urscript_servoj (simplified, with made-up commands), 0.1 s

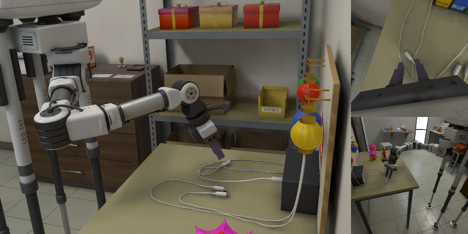R joints 55 82 -87 118 -102 72 -163, 736 98 853, 29 31 -91, 72 -69 0, 30. Torso joints 587. Base. Camera 1208 -815 1341, -53 78 -34, 84 55 -5
servoj([0.9592, 1.4388, -1.5239, 2.0556, -1.7856, 1.2518, -2.8496])
rq_move(185)
set_torso([0.587])
set_base([0.000, 0.000, 0.0000])

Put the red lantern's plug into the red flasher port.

servoj([0.9164, 1.4090, -1.5620, 1.9779, -1.7764, 1.2085, -2.9915])
rq_move(192)
